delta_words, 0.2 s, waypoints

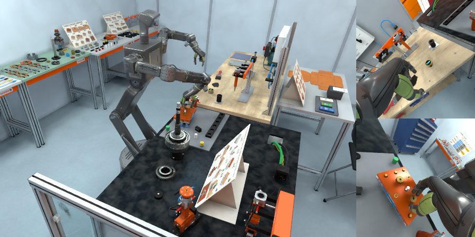R 95 874 1529, -1 100 0, -99 -1 -16, 29, tips 15 24 125, 24 69 125, 6 69 125, -10 40 66, -22 39 60. L 200 767 2071, 0 100 0, -84 0 54, 34, tips 15 -13 124, 15 -80 125, 6 -43 74, -10 -40 66, -21 -39 60. Base. Camera 1834, 2 54 84, 100 -3 0

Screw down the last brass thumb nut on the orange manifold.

R down 2 tipnear 1 ccw 16 close 7t500507498i500497499m500497499r500500499l500500499 L near 1 tipnear 1 close 1t500500500i501501499m500500500r500500500l500500499 B500500500
